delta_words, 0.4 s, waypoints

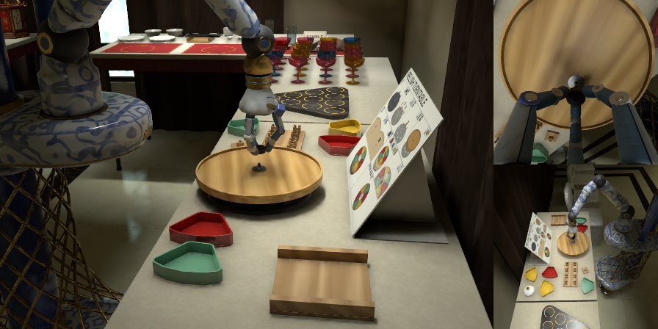R 20 457 1176, 0 100 0, -100 0 0, 24, tips 0 -20 146, 18 10 146, -17 10 146. Base. Camera 574, -1 39 92, 100 2 0

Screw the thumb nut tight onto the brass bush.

R down 20 tipaway 0 close 16t500519490i477487486m522486486
